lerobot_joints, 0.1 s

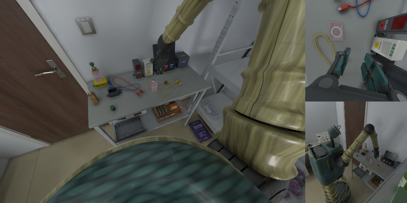R joints 151 16 3 116 -41 -20 125, 727 -296 155, 31 -1 -95, 94 -12 31, 42. Torso joints 623. Base. Head -20 52. Camera 121 -26 614, 58 -21 -79, -34 -94 0
{"j1.pos": 150.6, "j2.pos": 16.0, "j3.pos": 2.7, "j4.pos": 116.1, "j5.pos": -40.6, "j6.pos": -20.4, "j7.pos": 125.4, "grip.pos": 37, "t1.pos": 622.8, "forward.pos": 0.0, "left.pos": 0.0, "turn_left.pos": 0.0, "pan.pos": -19.9, "tilt.pos": 52.0}

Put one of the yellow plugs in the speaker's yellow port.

{"j1.pos": 151.9, "j2.pos": 20.0, "j3.pos": -0.6, "j4.pos": 117.1, "j5.pos": -47.4, "j6.pos": -22.3, "j7.pos": 115.9, "grip.pos": 37, "t1.pos": 622.5, "forward.pos": 0.0, "left.pos": 0.0, "turn_left.pos": 0.0, "pan.pos": -19.9, "tilt.pos": 51.9}
